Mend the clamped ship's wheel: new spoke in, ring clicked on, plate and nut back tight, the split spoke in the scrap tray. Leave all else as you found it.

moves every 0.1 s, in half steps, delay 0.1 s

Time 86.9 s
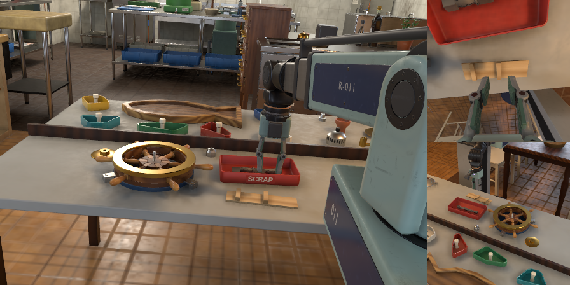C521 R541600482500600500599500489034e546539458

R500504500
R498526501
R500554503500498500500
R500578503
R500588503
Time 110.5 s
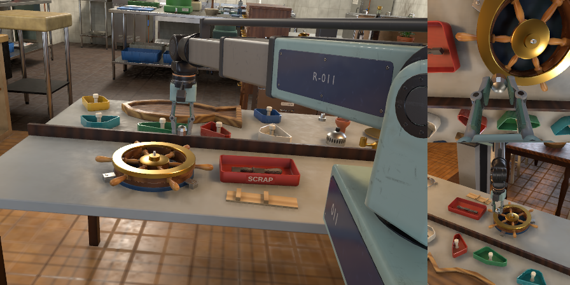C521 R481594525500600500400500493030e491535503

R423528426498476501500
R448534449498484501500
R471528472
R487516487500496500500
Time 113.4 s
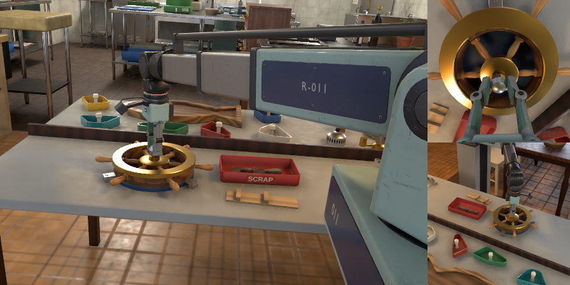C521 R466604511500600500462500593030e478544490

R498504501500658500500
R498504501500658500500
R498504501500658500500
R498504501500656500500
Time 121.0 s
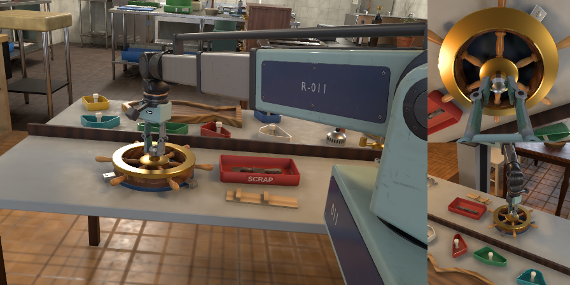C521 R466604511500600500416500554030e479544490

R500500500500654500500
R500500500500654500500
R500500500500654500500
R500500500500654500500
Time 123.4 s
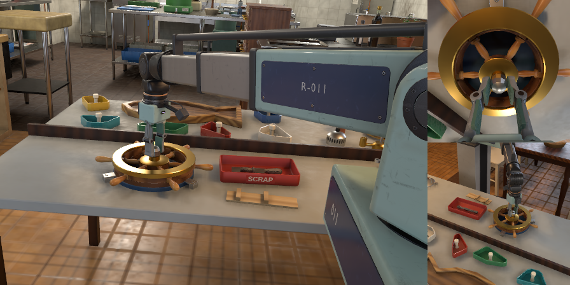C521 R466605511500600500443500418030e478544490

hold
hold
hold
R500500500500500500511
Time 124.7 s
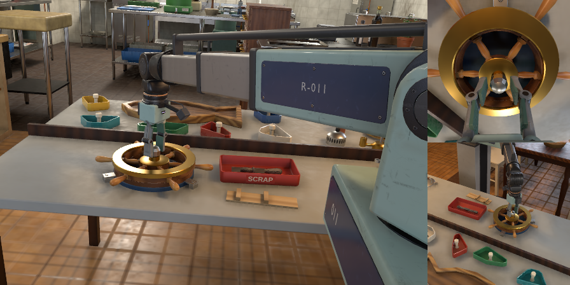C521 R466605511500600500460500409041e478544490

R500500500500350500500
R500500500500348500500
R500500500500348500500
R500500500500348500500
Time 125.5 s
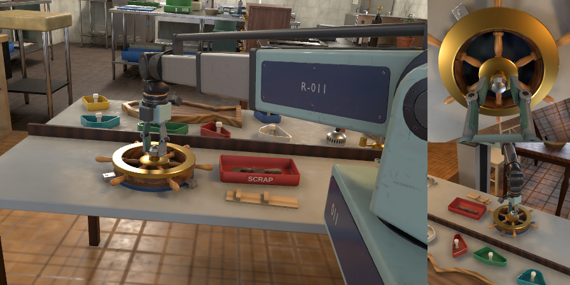C521 R466605511500600500591500458041e478544490

R500500500500350500500
R500500500500350500500
R500500500500350500500
R500500500500348500500
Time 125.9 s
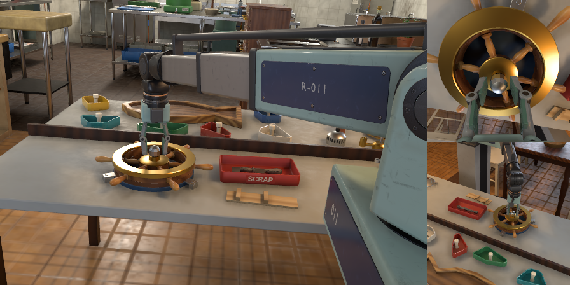C521 R466605511500600500594500534041e479544490

R500500500500348500500
R500500500500348500500
R500500500500348500500
R500500500500348500500
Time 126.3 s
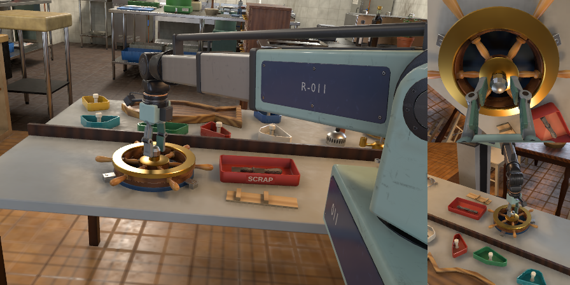C521 R466605511500600500542500591041e479544490

R500500500500348500500
R500500500500348500500
R500500500500348500500
R500500500500348500500
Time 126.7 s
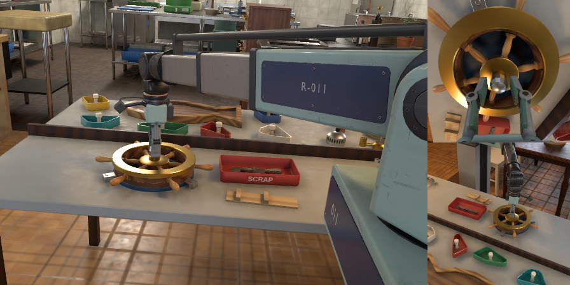C521 R466605511500600500465500594041e478544490

R500500500500350500500
R500500500500374500500
R500500500500404500500
R500500500500442500500
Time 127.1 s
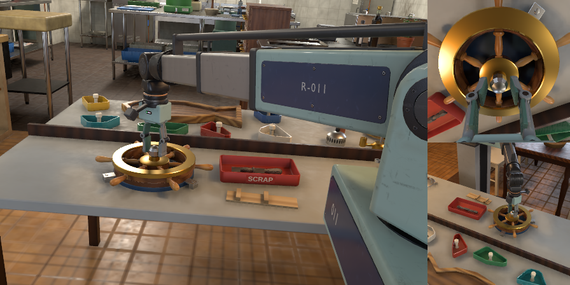C521 R466605511500600500410500543041e478544490

hold
hold
R500500500501496502474
hold
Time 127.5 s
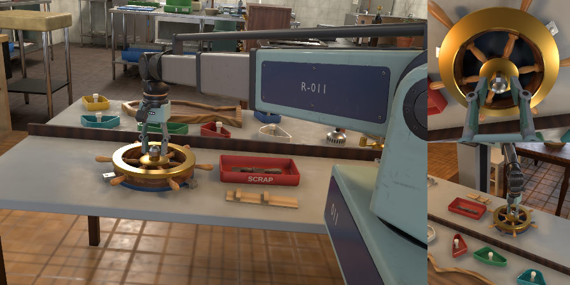C521 R466605511500600500402500519041e478544490

hold
hold
R500500500500502500500
R500500500500536500500
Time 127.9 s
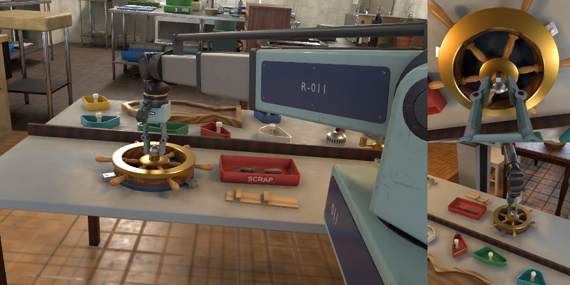C521 R466605511500600500402500519030e479544490

R500500500500580500500
R500500500500620500500
R500500500500640500500
R500500500500650500500
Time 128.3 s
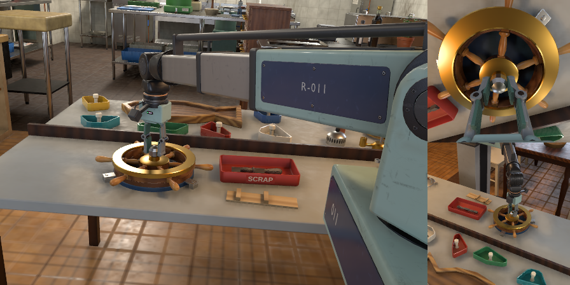C521 R466605511500600500412500547030e479544490

R500500500500652500500
R500500500500654500500
R500500500498656501500
R500500500498656501500
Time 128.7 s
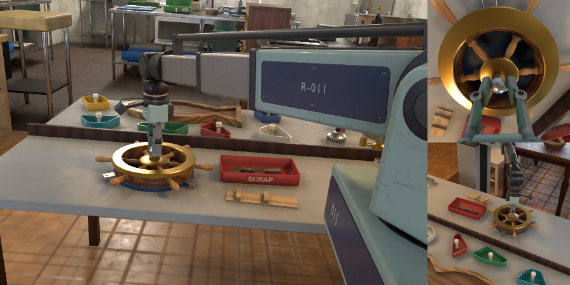C521 R466605511500600500470500595030e478544489

R500500500498656501500
R500500500500656500500
R500500500500656500500
R500500500498656501500
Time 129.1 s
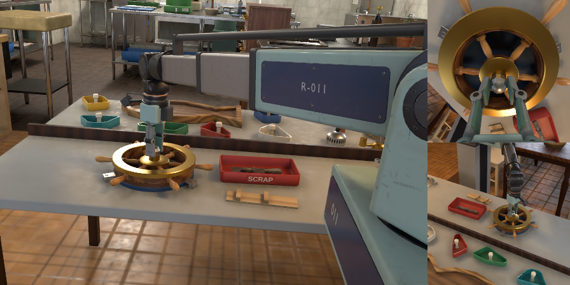C521 R466605511500600500548500588030e478544490

R500500500498654501500
R500500500500654500500
R500500500500654500500
R500500500500656500500
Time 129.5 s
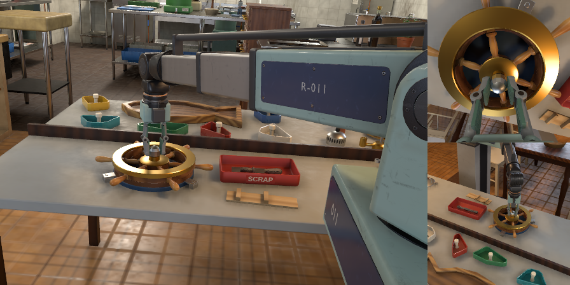C521 R466605511500600500596500526030e478544490

R500500500500656500500
R500500500500656500500
R500500500500656500500
R500500500500656500500
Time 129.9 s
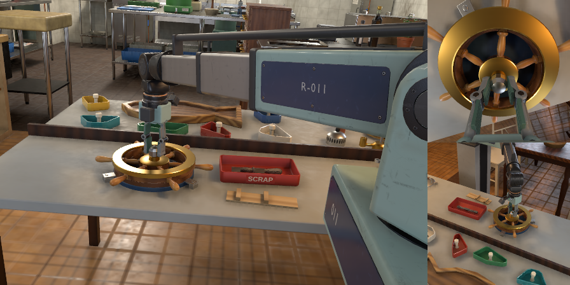C521 R466605511500600500586500448030e478544490

R500500500500656500500
R500500500500654500500
R500500500500654500500
R500500500500654500500
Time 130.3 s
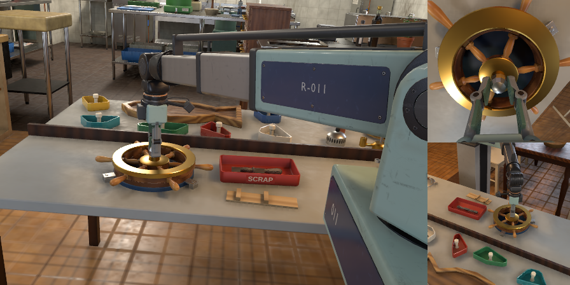C521 R466605511500600500522500402030e478544490

R500500500500652500500
R500500500500620500500
R500500500500576500500
hold
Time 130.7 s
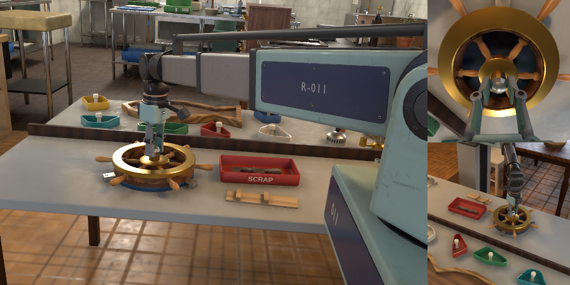C521 R466605511500600500448500415030e478544490

hold
hold
hold
R500500500500500500511
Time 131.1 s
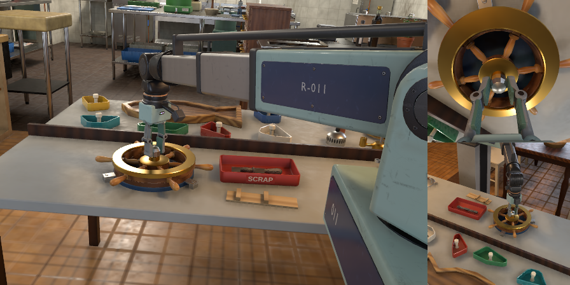C521 R466605511500600500435500424030e478544490

hold
hold
hold
R500500500500498500500
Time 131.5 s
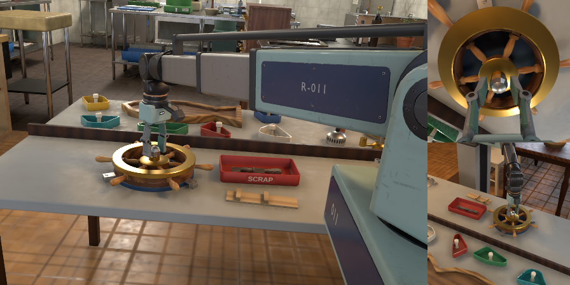C521 R466605511500600500435500424041e478544490

R500500500500466500500
R500500500500422500500
R500500500500384500500
R500500500500362500500
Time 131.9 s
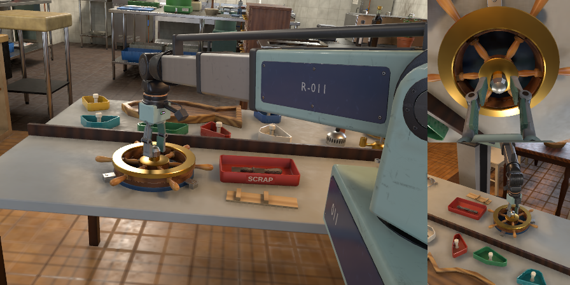C521 R466605511500600500452500412041e478544490

R500500500500354500500
R500500500500350500500
R500500500500348500500
R500500500500348500500
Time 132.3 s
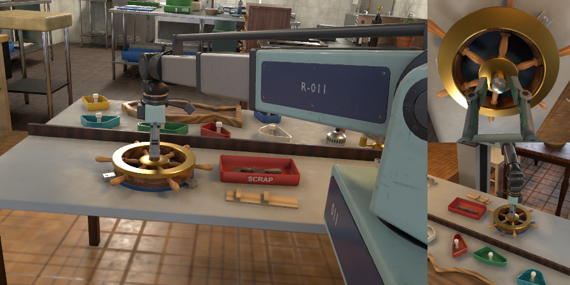C521 R466605511500600500525500403041e478544490

R500500500500348500500
R500500500500348500500
R500500500500348500500
R500500500500348500500
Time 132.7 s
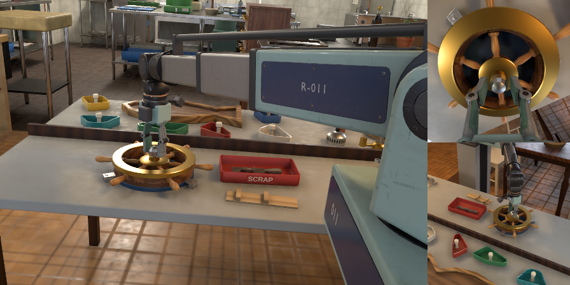C521 R466605511500600500586500449041e478544490

R500500500500348500500
R500500500500348500500
R500500500500350500500
R500500500500350500500
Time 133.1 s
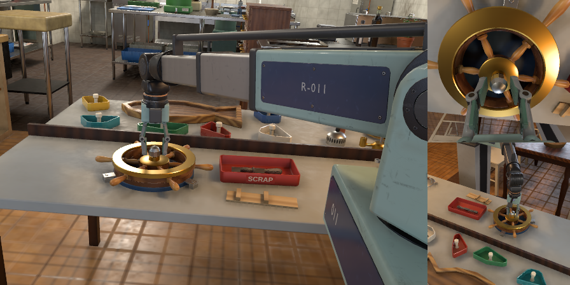C521 R466605511500600500597500526041e478544490

R500500500500350500500
R500500500500348500500
R500500500500348500500
R500500500500348500500
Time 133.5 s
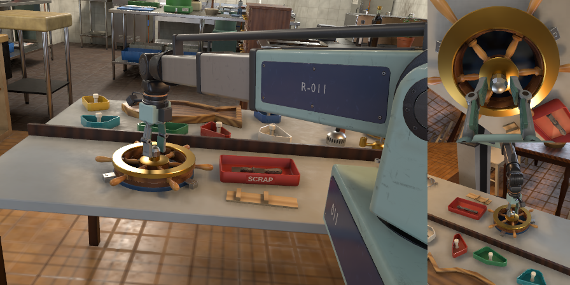C521 R466605511500600500551500586041e479544490

R500500500500348500500
R500500500500348500500
R500500500500348500500
R500500500500348500500
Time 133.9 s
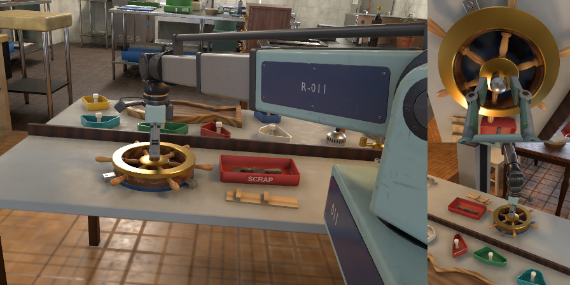C521 R466605511500600500474500597041e479544490

R500500500500348500500
R500500500500350500500
R500500500500374500500
R500500500500404500500
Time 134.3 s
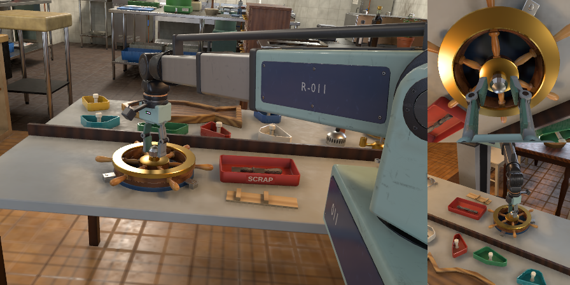C521 R466605511500600500414500550041e478544490

R500500500500442500500
hold
hold
R500500500500496500474
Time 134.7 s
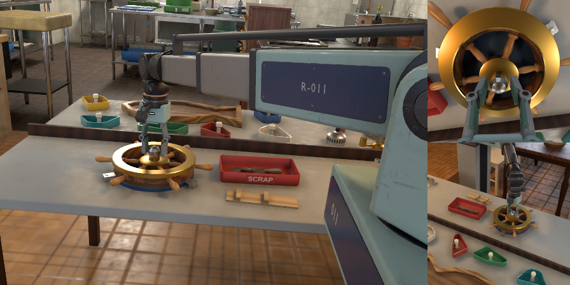C521 R466605511500600500402500520041e478544490

hold
hold
hold
R500500500500502500500
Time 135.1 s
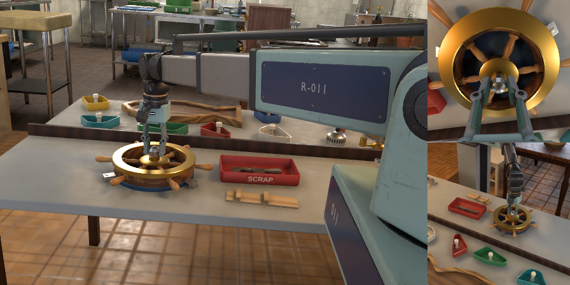C521 R466605511500600500402500519030e478544490

R500500500500536500500
R500500500500580500500
R500500500500620500500
R500500500500640500500
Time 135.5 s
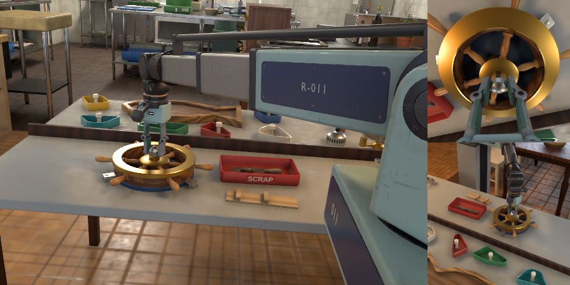C521 R466605511500600500408500539030e478544490

R500500500500650500500
R500500500500654500500
R500500500500654500500
R500500500500654500500
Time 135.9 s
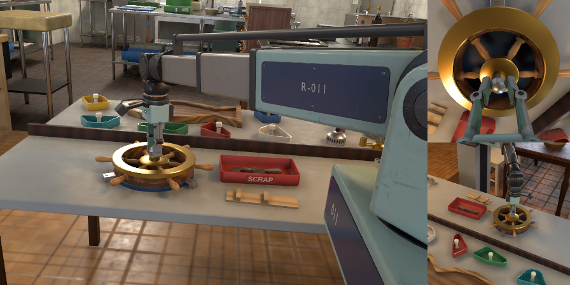C521 R466605511500600500461500592030e479544490

R500500500500654500500
R500500500500656500500
R500500500500656500500
R500500500500656500500
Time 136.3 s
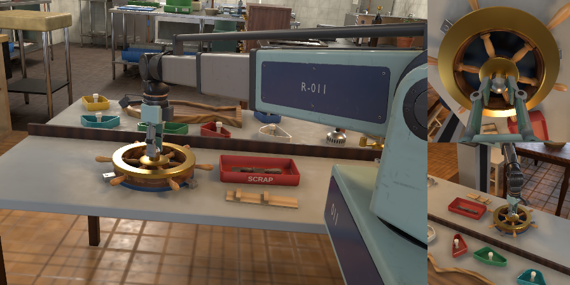C521 R466605511500600500539500592030e479544490

R500500500500656500500
R500500500500656500500
R500500500500656500500
R500500500500654500500
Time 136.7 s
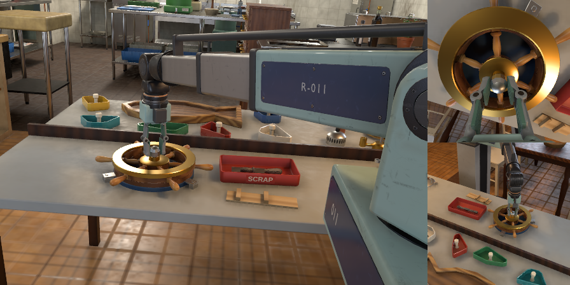C521 R466605511500600500593500536030e479544489

R500500500498654501500
R500500500498654501500
R500500500498656501500
R500500500498656501500
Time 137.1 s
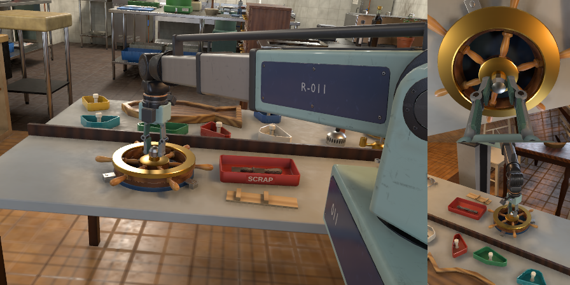C521 R466605511500600500591500458030e478544489

R500500500500656500500
R500500500500656500500
R500500500500656500500
R500500500500656500500
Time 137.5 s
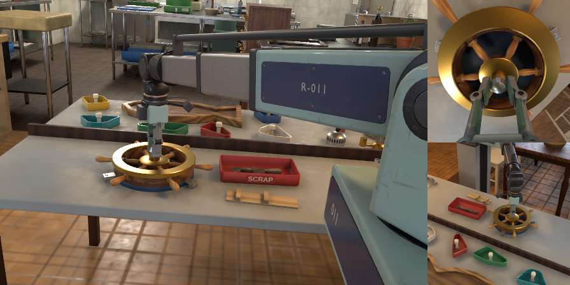C521 R466605511500600500532500405030e479544490

R500500500500656500500
R500500500500652500500
R500500500500618500500
R500500500500574500500
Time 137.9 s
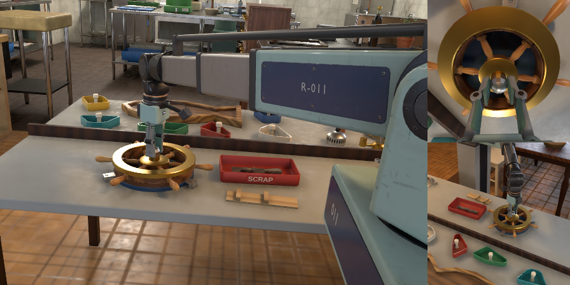C521 R466605511500600500454500411030e478544490

hold
hold
hold
hold
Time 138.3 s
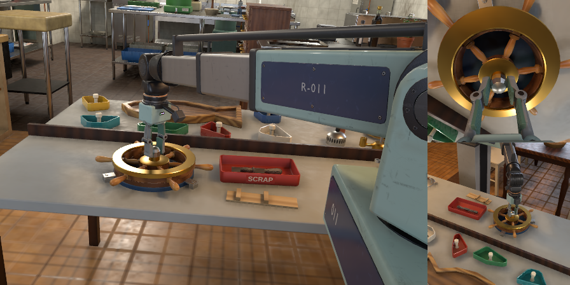C521 R466605511500600500435500424030e478544490

R500500500500502500511
hold
hold
hold
R500500500500496500500
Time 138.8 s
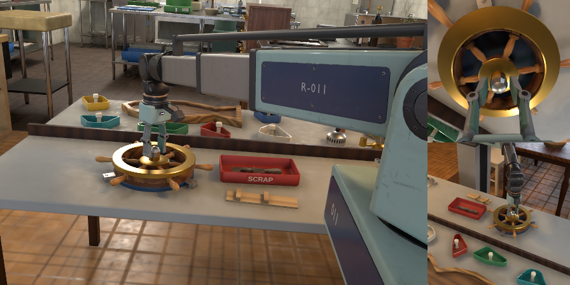C521 R466605511500600500435500424042e478544490

R500500500500464500500
R500500500500424500500
R500500500500386500500
R500500500500366500500
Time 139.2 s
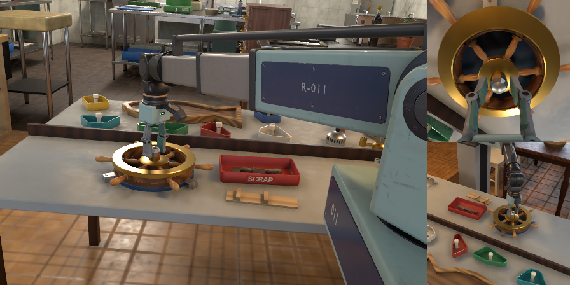C521 R466605511500600500445500416041e478544490

R500500500500358500500
R500500500500354500500
R500500500500354500500
R500500500500352500500
